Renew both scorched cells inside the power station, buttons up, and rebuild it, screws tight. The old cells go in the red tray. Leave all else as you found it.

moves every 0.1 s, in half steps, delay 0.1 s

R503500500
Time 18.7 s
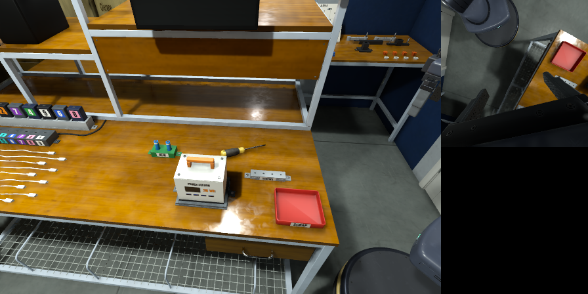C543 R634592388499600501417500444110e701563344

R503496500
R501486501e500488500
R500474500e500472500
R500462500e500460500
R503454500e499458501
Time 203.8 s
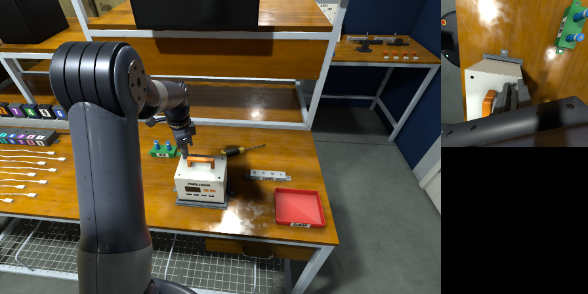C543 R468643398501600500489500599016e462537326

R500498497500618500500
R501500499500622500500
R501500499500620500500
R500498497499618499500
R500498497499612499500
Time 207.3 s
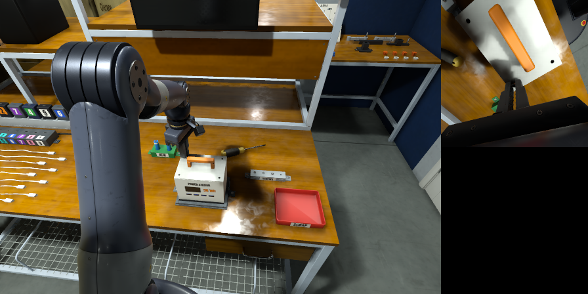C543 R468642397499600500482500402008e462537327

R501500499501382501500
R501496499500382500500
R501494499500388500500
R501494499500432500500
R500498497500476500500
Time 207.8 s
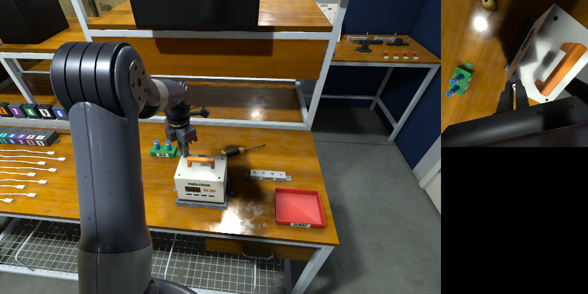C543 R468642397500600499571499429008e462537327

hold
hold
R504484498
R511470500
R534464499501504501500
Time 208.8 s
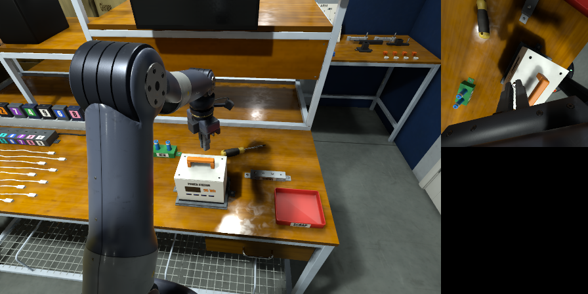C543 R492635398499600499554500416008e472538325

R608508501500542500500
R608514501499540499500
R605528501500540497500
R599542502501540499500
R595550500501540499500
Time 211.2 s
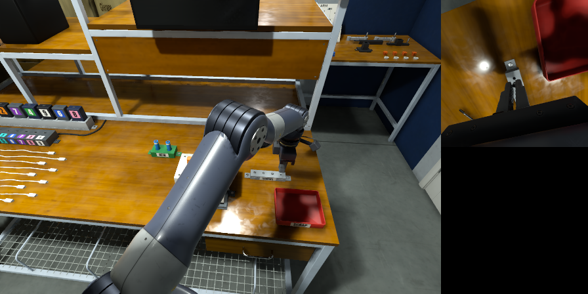C543 R554666399499600499488499401008e507570340

R501522499
R501522499
R499516499
R499512499
R499510499
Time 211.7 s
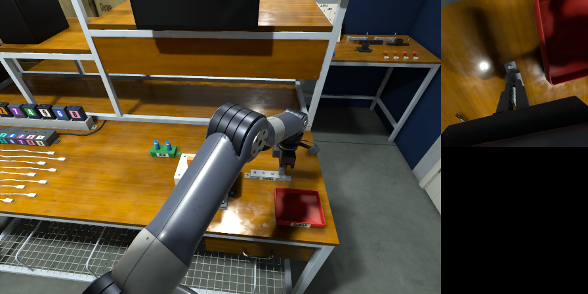C543 R554670399499600499488499401008e508572341

R499506499
hold
hold
R500500497500500500524
hold
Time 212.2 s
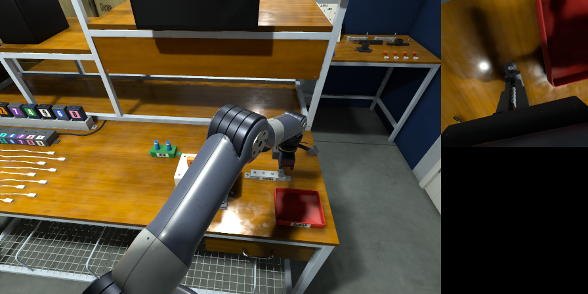C543 R554672400499600499488499401008e508573341

hold
R499498499
hold
hold
R497486497
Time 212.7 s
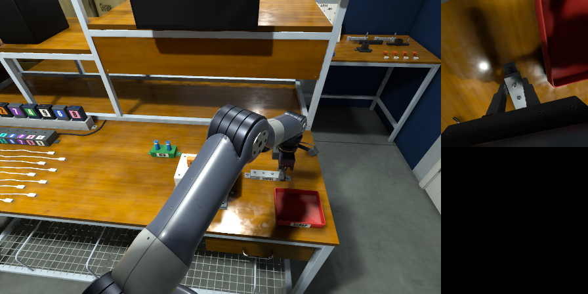C543 R554672399499600499488499401032e508573341

R494464497
R476444494
R449434488
R427430485
R414432481
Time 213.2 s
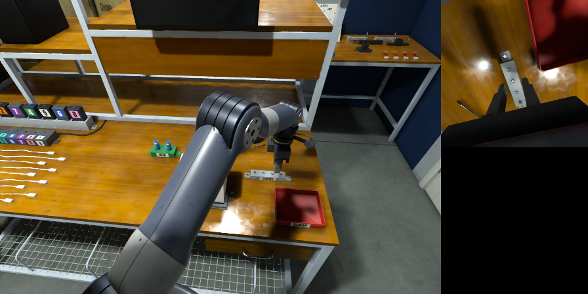C543 R547660398499600500488500401032e504565338

R407436480
R407436480
R410436480
R407436480
R407436480
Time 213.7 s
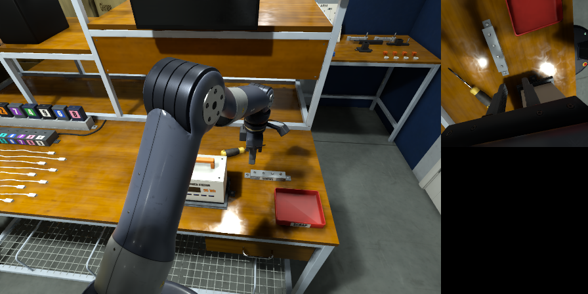C543 R522643393500600500488500401032e488545329

R410438480
R406444478
R400456479
R402474480
R410496480
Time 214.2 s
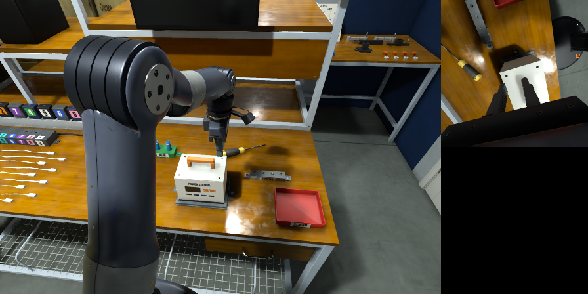C543 R493628388499600500488500401032e470532315

R430520485
R456542489
R480552495
R494548497
R499532499
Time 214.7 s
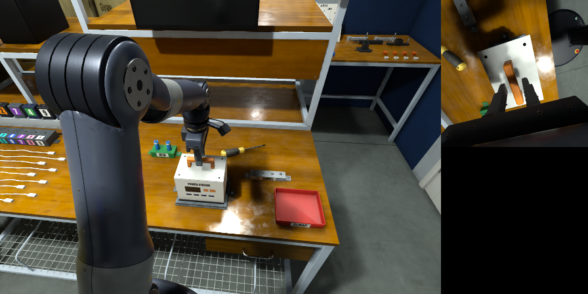C543 R482639385499600499488499401032e467532317

R501514499
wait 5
R501500499
hold
hold
hold
R501498499500500500468
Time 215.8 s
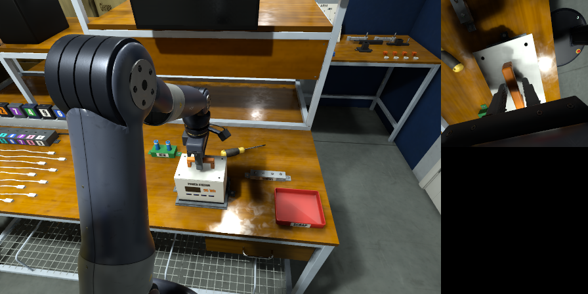C543 R483641385499600500488499401032e467533318

hold
hold
hold
hold
hold
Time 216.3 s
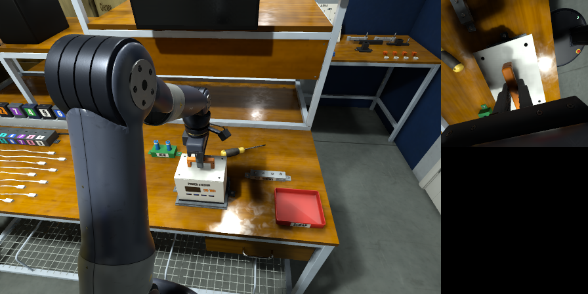C543 R483640385499600500488499401016e467533318

R501496499
R501490499
R501484499
R500480497
R499484499
R500490500
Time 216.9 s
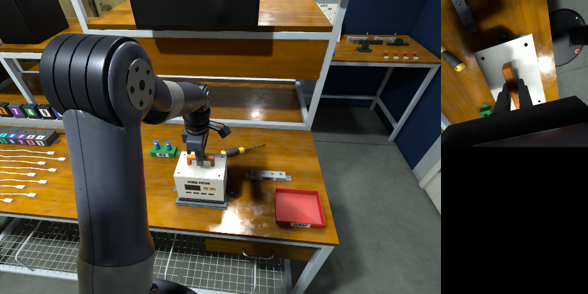C543 R483638385499600500488499401016e467532317

R501496499
hold
hold
hold
R500476497
R500452497
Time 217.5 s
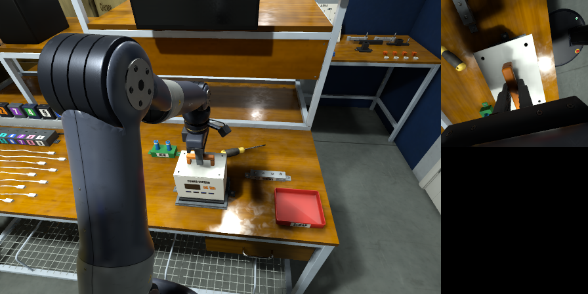C543 R483635385499600499488499401016e467532316

R500424500
R500406500
R499398499
R493408499
R473430503
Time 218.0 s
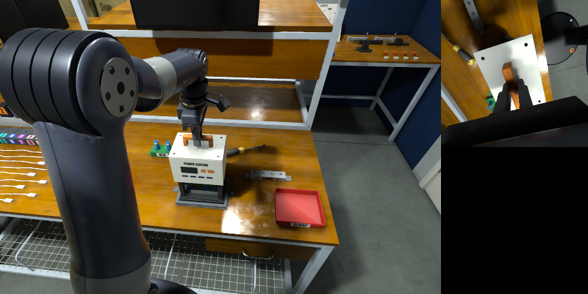C543 R482612385499600499488499401016e465528307

R451456506
R424478509
R406492511
R397498511
R397500511
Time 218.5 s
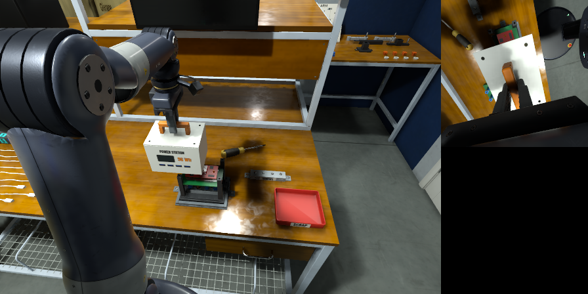C543 R461606388499600499488499401016e459527306

R394504511
R397508511
R397516511
R400522511
R403530511
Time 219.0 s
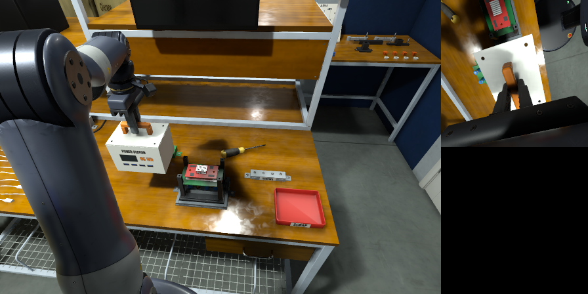C543 R432610392499600500488499401016e450530311

R401536510500500500500
R403538511
R403536511
R403536511
R407536510
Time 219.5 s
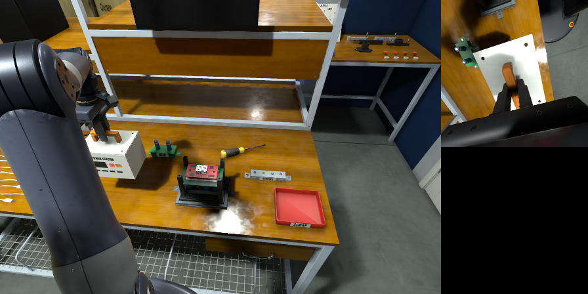C543 R405621395499600499488499401016e438536321

R407538510
R408542511
R421556509
R437568507
R459570503
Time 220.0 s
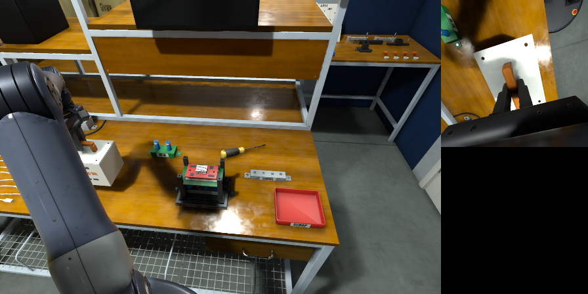C543 R381636398499600499488499401016e424548330

R480562501
R494546497
R501524499
R501508499
hold
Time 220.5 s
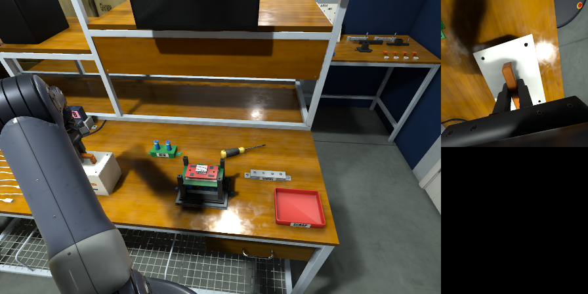C543 R378646398499600500488500401016e421552333

hold
R503502497500500500540
R503500497500500500540
R504498498500500500540
R504492498500500500540
R503476497500500500540
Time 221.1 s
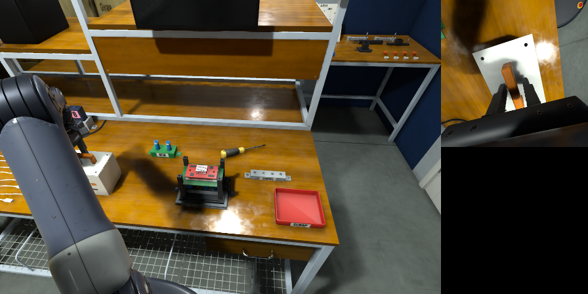C543 R378646398499600500488500401041e421552333

R504458498500500500540
R517446496500500500540
R535448494500500500540
R566462490500500500533
R590484488
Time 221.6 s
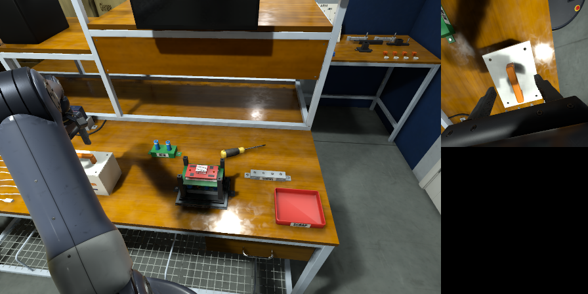C543 R384635398499600500488500401086e427545329

R604496484
R610498484
R613502484
R613504484
R610504484
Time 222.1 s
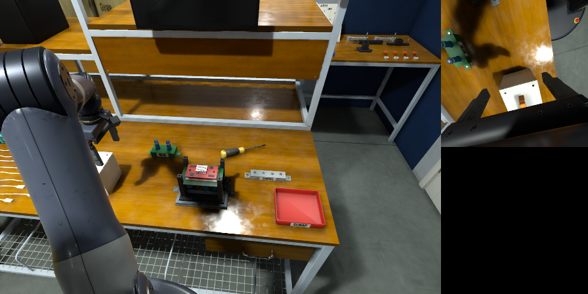C543 R412635394499600500488500401106e441537323

R608504486
R608506486
R608506486
R613506484
R613506484
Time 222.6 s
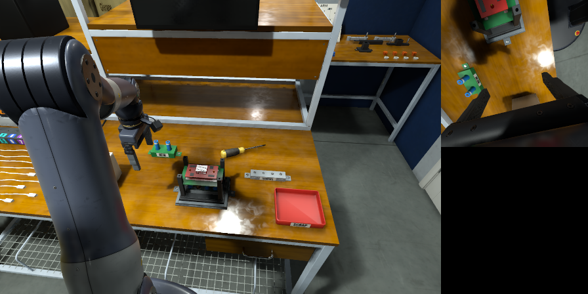C543 R442637391499600500488500401106e453533319

R610506484
R610506484
R608508486
R604506487500500500500
R586504489
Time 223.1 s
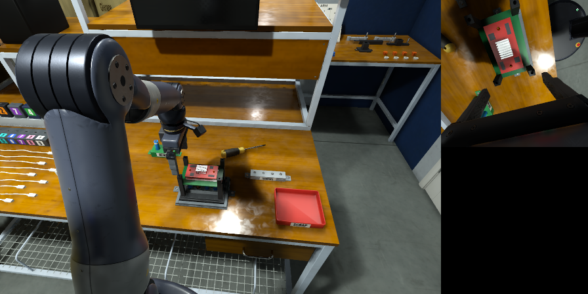C543 R472639387499600500488500401106e464532317

R560502490
R531502496
R510500498
hold
hold
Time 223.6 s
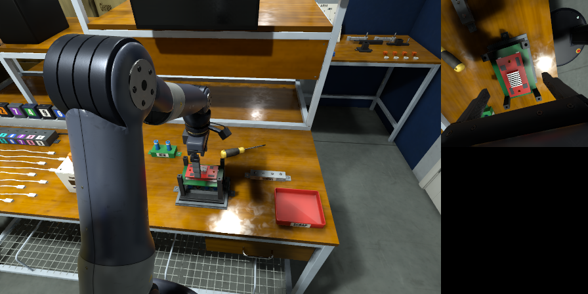C543 R483639386499600500488500401106e467533318

hold
R501518499
R501538499
R501552499
R500558497
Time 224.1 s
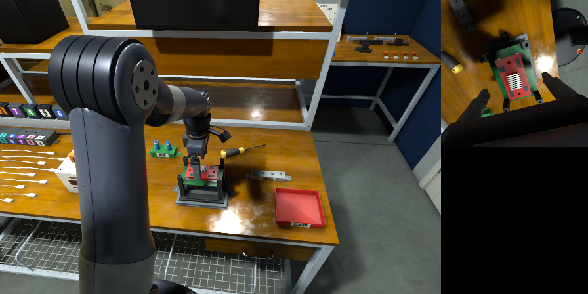C543 R483645386499600500488500401106e468535321

R500550497
R499534499
R500516497
hold
R501498499
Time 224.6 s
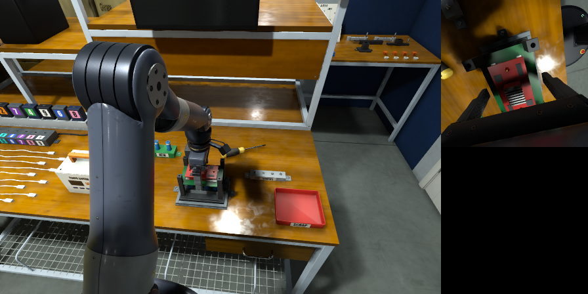C543 R483655386499600500488500401106e469537326

hold
R501498499500500500460
R500498497500500500460
R500498497500500500460
R500500500500500500460
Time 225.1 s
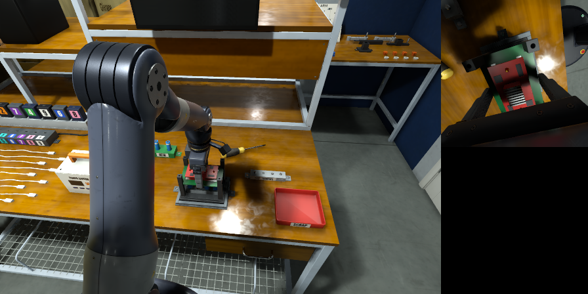C543 R483654385499600500488500401092e469537325

R500498500500500500490
R501486499500500500490
R501472499500500500490
R501464499
R500462497
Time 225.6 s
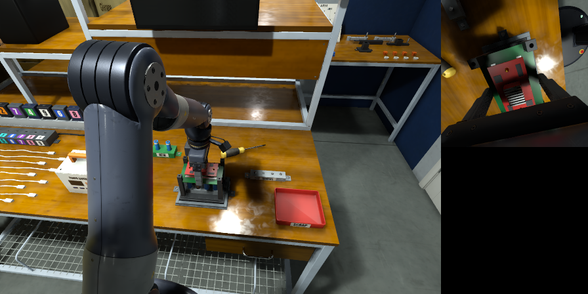C543 R483650386499600500488499401091e469536323

R500460500
R497458500
R484458499
R468460503
R439474507
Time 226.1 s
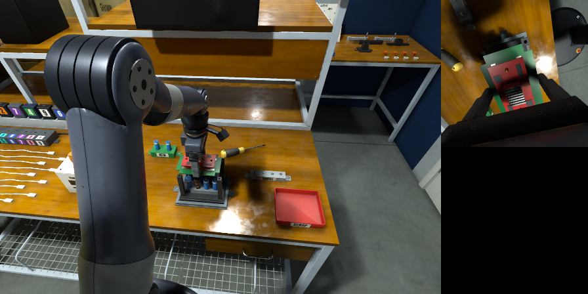C543 R479639386499600500488500401091e466533318

R415488509
R399498510
R394500511
R393504513
R399512510
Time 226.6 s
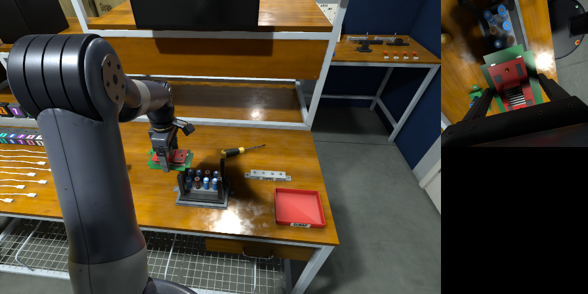C543 R453638389499600499488499401091e456533319

R411536508
R424560509
R438578508
R446590505
R455598502
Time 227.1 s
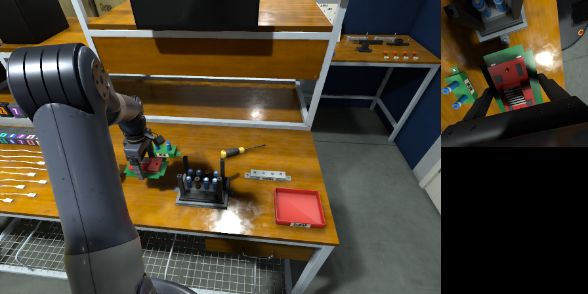C543 R432656392499600499488499401091e446541330

R463594502
R475584501
R486568501
R496544499
R501524499
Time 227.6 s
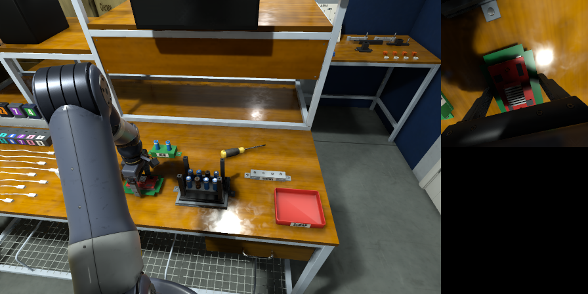C543 R426677392499600499488499401091e440552341

hold
R501502499
hold
hold
R503502497499498499513
hold
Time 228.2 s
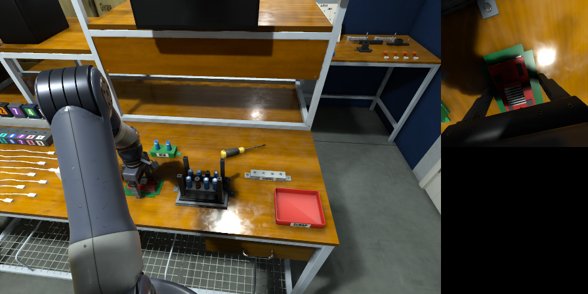C543 R425677392499600501488500401091e440552341

R503502500499500501500
hold
R503490500
R503470500
R507442498
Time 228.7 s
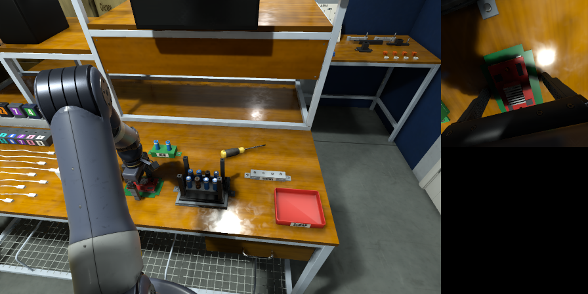C543 R426676392499600500488500401104e440550340

R517420496
R535414494
R558420491
R573430488
R583432489
